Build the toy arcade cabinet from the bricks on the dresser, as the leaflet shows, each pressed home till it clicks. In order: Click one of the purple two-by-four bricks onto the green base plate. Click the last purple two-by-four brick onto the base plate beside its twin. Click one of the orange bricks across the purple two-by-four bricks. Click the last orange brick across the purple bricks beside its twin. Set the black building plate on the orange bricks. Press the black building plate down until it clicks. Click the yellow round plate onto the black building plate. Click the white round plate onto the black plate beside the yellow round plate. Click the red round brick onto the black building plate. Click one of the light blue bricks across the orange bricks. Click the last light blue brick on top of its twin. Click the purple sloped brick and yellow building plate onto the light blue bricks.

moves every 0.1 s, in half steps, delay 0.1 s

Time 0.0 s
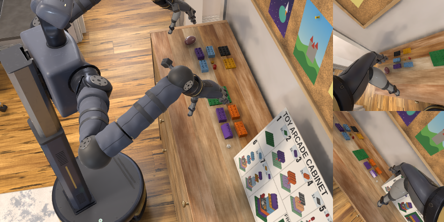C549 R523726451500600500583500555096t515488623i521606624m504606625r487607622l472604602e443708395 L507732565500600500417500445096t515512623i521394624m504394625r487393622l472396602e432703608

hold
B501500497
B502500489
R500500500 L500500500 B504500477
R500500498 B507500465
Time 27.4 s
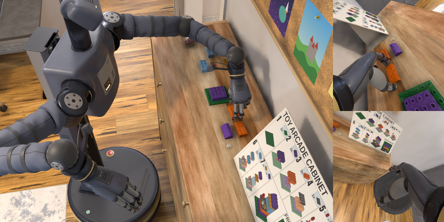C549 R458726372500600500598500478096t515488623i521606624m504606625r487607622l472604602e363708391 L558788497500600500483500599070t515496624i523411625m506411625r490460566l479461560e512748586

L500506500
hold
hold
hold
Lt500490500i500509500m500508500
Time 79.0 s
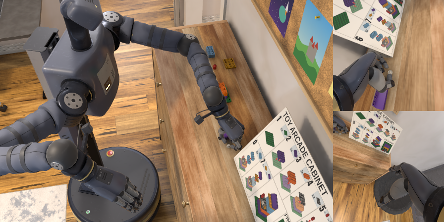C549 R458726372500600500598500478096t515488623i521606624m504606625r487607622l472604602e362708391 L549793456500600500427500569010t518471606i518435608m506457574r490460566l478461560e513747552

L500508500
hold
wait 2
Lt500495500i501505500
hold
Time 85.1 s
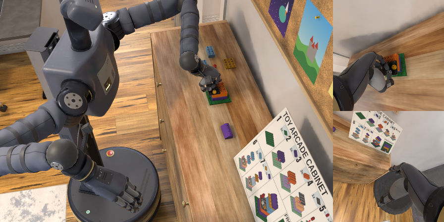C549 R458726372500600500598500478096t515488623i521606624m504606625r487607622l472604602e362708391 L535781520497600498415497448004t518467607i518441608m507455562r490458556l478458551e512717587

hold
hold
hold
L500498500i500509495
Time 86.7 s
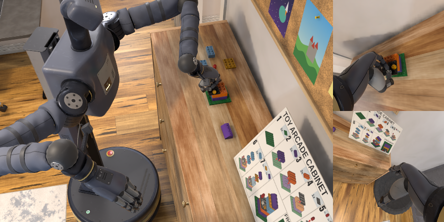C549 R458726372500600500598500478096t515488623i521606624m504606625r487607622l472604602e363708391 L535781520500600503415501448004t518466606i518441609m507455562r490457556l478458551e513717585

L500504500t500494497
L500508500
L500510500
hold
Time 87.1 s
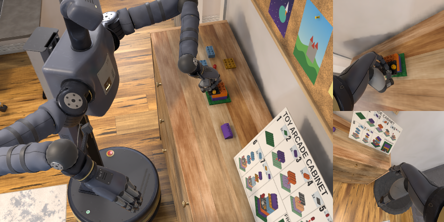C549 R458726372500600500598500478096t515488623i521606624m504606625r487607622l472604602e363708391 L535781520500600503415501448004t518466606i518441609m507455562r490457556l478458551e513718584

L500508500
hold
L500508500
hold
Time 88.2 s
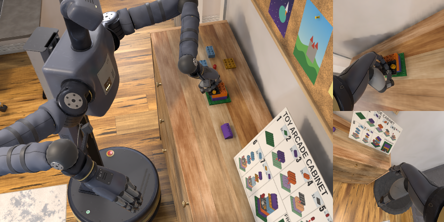C549 R458726372500600500598500478096t515488623i521606624m504606625r487607622l472604602e363708391 L535782520499600503415501448007t518469606i518439608m507455562r490457556l478458551e513718584

L504466517500516500500i499497500m500501504r500501504l500501503e483452527
L506468533500532500500m500502507r500501503e474464560
L510478550500546500500i500499500m500502507r500502506l501502506e466492592
L513488561498556500500m500500506r500501504e454514614
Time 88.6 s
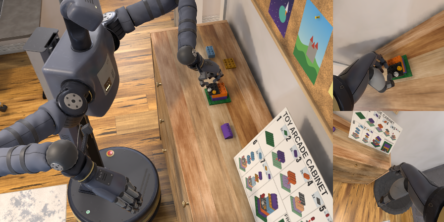C549 R458726371500600500598500478096t515488623i521606624m504606625r487607622l472604602e363708391 L536775524500600503407501462010t518471606i517435608m507457568r490458559l478460554e510711590

L514496567498560501500m500500505r500500504l500500503
L514500567498562501500r500500502l500500502
L514504566498562500500r500500502l500500502
L515506564498562500500r500500502
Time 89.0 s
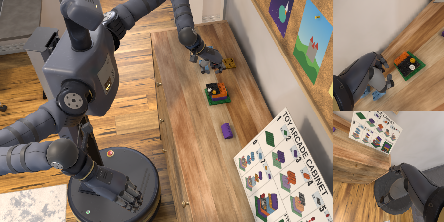C549 R458726372500600500598500478096t515488623i521606624m504606625r487607622l472604602e363708391 L539775538500600502400500506010t518471606i518435608m507457573r490459564l478461558e498715615

L515510564500562500500r500500502
L514514566500562502500r500501501
L512518565500562502500r500501501
L515518564498562500500
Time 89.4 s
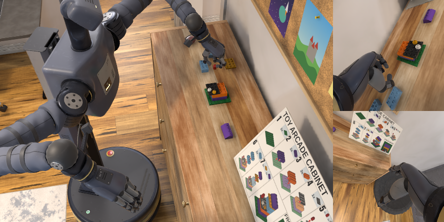C549 R458726372500600500598500478096t515488623i521606624m504606625r487607622l472604602e363708391 L541777552500600501413499549010t518471606i518435608m507457574r490460566l478461559e482722632

L514522559498558500500
L513528553500552500500e481508512
L510530540500540500500
L508528527500528500500
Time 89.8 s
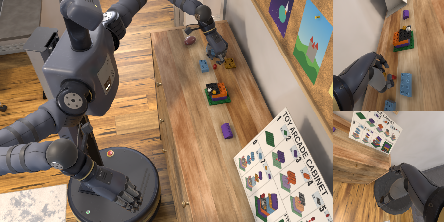C549 R458726372500600500598500478096t515488623i521606624m504606625r487607622l472604602e363708391 L544782564500600500439500579010t518471606i518435608m507457574r490460566l478461559e473726638

L502526515500516500500
L500520506
L500516502500502500500
L500510500
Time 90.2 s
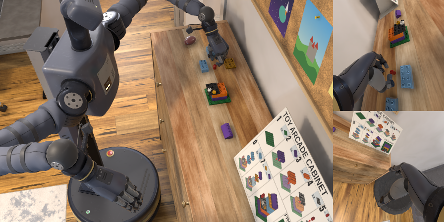C549 R458726372500600500598500478096t515488623i521606624m504606625r487607622l472604602e362708391 L545787567500600500447500585010t518471606i518435608m507457574r490460566l478461559e473727638

L500506500
hold
hold
hold
L500508498
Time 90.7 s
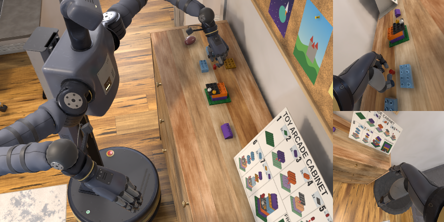C549 R458726372500600500598500478096t515488623i521606624m504606625r487607622l472604602e362708391 L545788567500600500448500585010t518471606i518435608m507457574r490460566l478461559e473728638

L503516497
L505520497
L502520499
L500516500
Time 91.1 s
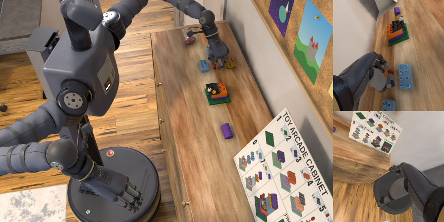C549 R458726372500600500598500478096t515488623i521606624m504606625r487607622l472604602e362708391 L546792566500600500448500585010t518471606i518435608m507457574r490460566l478461559e475728637

L500512500
L500506500
hold
L500500500
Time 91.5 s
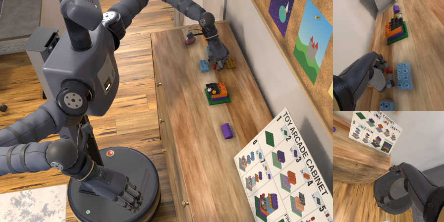C549 R458726372500600500598500478096t515488623i521606624m504606625r487607622l472604602e362708391 L545794566500600500448500585010t518471606i518435608m507457574r490460566l478461559e475729637

hold
L500500500
hold
Lt500496500i501505500
Lt500495500
Li501506500
Lt499500500i500501499
Lt500499498i500504497r500500499
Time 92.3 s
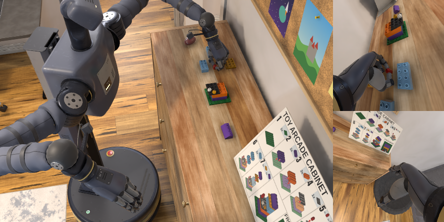C549 R458726372500600500598500478096t515488623i521606624m504606625r487607622l472604602e362708391 L545794566500600500448500585004t518467607i518439609m507457574r490460566l478461559e475729637

Lt501495497i501507496m500500497r500500497l501500498
Lt502491495i502509495
Lt501492496m500500497r500500497l501500497
Lt501491496i502510496m500500497r500500497
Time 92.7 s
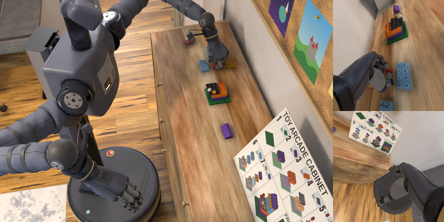C549 R458726372500600500598500478096t515488623i521606624m504606625r487607622l472604602e362708391 L545794566500600500448500585003t518467605i519441607m507457571r490460564l479461558e475729637

Li501510496m500500497r500500497l500500498
Lm500500497r500500497l500500498
L500498500m500500497r500500497l500499498
L500484500
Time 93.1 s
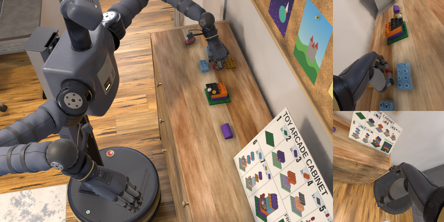C549 R458726372500600500598500478096t515488623i521606624m504606625r487607622l472604602e362708391 L545794566500600500448500585003t518467606i518441608m507457568r490460560l479461555e475729637

L499466498m500500497r500499498l500499498
L495444488500494500500
L490430473500486500500
L483432446498472500500m500499499r499499499l500499499e505476495
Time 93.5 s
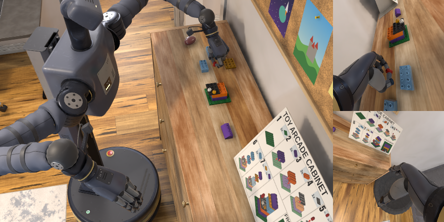C549 R458726372500600500598500478096t515488623i521606624m504606625r487607622l472604602e362708391 L545785565500600500445500584003t518467606i518441608m507457564r490459558l479459552e474727638

L475446421498462500500
L472462408499456498500
L471476404499452498500m500499499r500499499l500500499
L472488408499452498500
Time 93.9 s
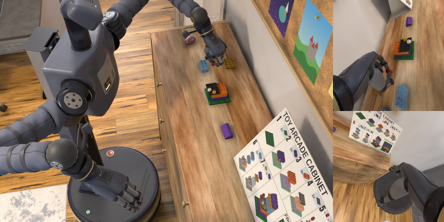C549 R458726372500600500598500478096t515488623i521606624m504606625r487607622l472604602e362708391 L540775551501600499427502568003t518467606i518441608m507456563r490459557l478458552e478723635

L474496415497456497500e568470437
L479506431496464499500
L484510450498474500500
L489514470500484500500
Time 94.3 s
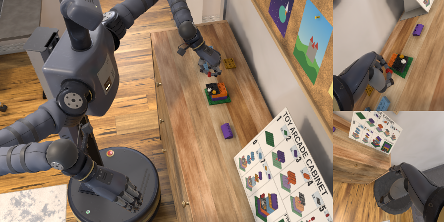C549 R458726372500600500598500478096t515488623i521606624m504606625r487607622l472604602e362708391 L535774533504600499410504543004t518466606i518441608m507455562r490458556l478458551e492717623

L493516486500492500500
L497516495
L500510500
L500504500
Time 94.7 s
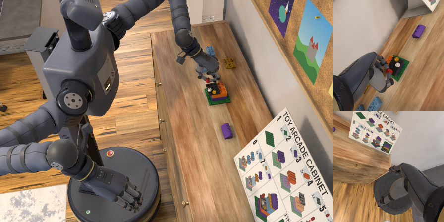C549 R458726372500600500598500478096t515488623i521606624m504606625r487607622l472604602e362708391 L534777528504600499407504536004t518466606i518441608m507455562r490458556l478458551e496717618

L500502500
hold
hold
L498504500
L498508500498500500500
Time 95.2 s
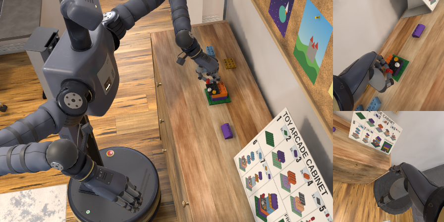C549 R458726372500600500598500478096t515488623i521606624m504606625r487607622l472604602e362708391 L534778528504600499407504536004t518466606i518441608m507455562r490458556l478458551e496718617

hold
L500502500
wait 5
L500502500
L502504500
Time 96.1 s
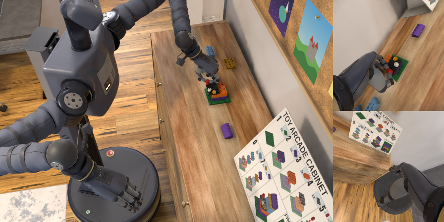C549 R458726372500600500598500478096t515488623i521606624m504606625r487607622l472604602e362708391 L534779528504600498407505536004t518466606i518441608m507455562r490458556l478458551e497718618

L502504500
L500504500
hold
L500502502
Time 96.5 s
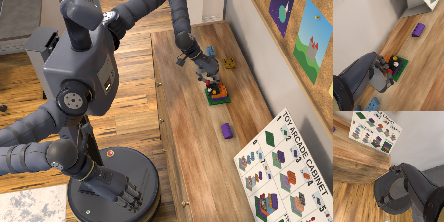C549 R458726372500600500598500478096t515488623i521606624m504606625r487607622l472604602e362708391 L534780528504600498407505536004t518466606i518441608m507455562r490458556l478458551e497719618

L500502500
L500502500
hold
hold
